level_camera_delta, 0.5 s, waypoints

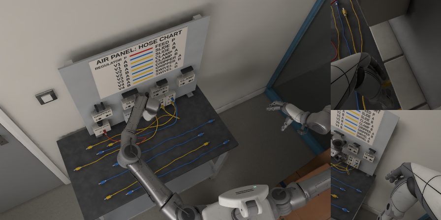R 578 1202 654, -27 96 12, -42 -23 88, 104, tips 9 -10 133, 25 112 135, 6 113 135, -11 113 131. L -36 1537 878, 39 73 56, 67 -64 37, 13, tips 16 -30 122, 18 -72 124, 7 -47 79, -11 -44 71. Base. Camera 1598, 2 87 50, 100 -2 0

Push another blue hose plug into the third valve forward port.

R500500500i500500500m500500500r500500500 L502483481501504501500t501500500i500500500m500500501r500500500
